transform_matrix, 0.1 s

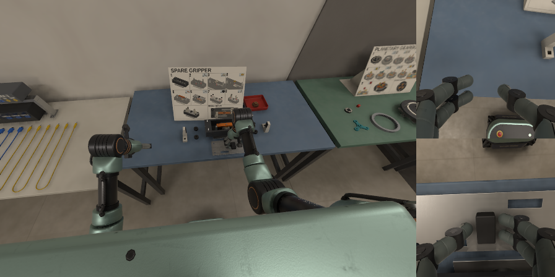R 526 -187 822, 0 0 -100, -2 100 0, 33, tips 0 -25 145, 12 24 146, -12 24 147. L 482 260 947, 48 0 -88, 0 -100 0, 31, tips 0 24 145, 12 -24 146, -12 -24 146. Base. Camera 123 -6 1530, 54 -5 -84, -10 -100 0
right matrix: -1.000 -0.017 0.002 0.526 -0.017 1.000 -0.002 -0.187 -0.002 -0.002 -1.000 0.822; gripper: 0.033; thumb: 0.000 -0.025 0.145; index: 0.012 0.024 0.146; middle: -0.012 0.024 0.147
left matrix: 0.879 0.000 0.477 0.482 0.000 -1.000 0.000 0.260 0.477 -0.001 -0.879 0.947; gripper: 0.031; thumb: 0.000 0.024 0.145; index: 0.012 -0.024 0.146; middle: -0.012 -0.024 0.146
base: 0.000 0.000 0.000

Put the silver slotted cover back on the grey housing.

right matrix: -1.000 -0.012 0.002 0.526 -0.012 1.000 -0.002 -0.187 -0.002 -0.002 -1.000 0.822; gripper: 0.031; thumb: 0.000 -0.023 0.145; index: 0.012 0.022 0.146; middle: -0.012 0.023 0.147
left matrix: 0.879 0.000 0.477 0.482 -0.001 -1.000 0.002 0.260 0.477 -0.002 -0.879 0.947
